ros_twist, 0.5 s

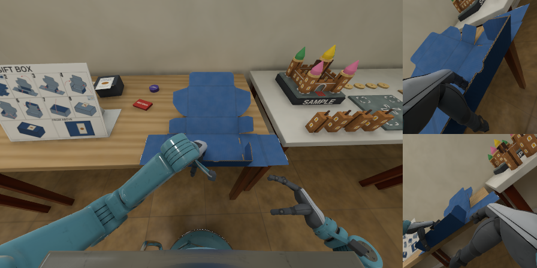R 291 -237 823, 24 97 -8, 97 -24 0, 95, tips 15 -8 124, 21 101 125, 4 102 125. L 405 14 823, -7 8 -99, -94 34 9, 85, tips 15 3 125, 21 -92 128, 4 -101 126. Base. Head 0 52. Camera 163 1 1300, 62 0 -78, 0 -100 0

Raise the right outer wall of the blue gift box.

right_twist: {linear: {x: 0.000, y: 0.000, z: 0.000}, angular: {x: 0.00, y: 0.00, z: 0.00}}
right_gripper: {position: 0.095}
right_thumb: {thumb_x: 0.000, thumb_y: 0.000, thumb_z: 0.000}
right_index: {index_x: 0.000, index_y: 0.000, index_z: 0.000}
right_middle: {middle_x: 0.000, middle_y: 0.000, middle_z: 0.000}
left_twist: {linear: {x: 0.005, y: -0.001, z: 0.002}, angular: {x: 0.00, y: 0.00, z: 0.00}}
left_gripper: {position: 0.067}
left_thumb: {thumb_x: 0.000, thumb_y: -0.032, thumb_z: 0.001}
left_index: {index_x: 0.000, index_y: 0.017, index_z: 0.002}
left_middle: {middle_x: 0.000, middle_y: 0.011, middle_z: 0.001}
cmd_vel: {linear: {x: 0.000, y: 0.000}, angular: {z: 0.000}}
head: {pan: 0.00, tilt: 0.00}
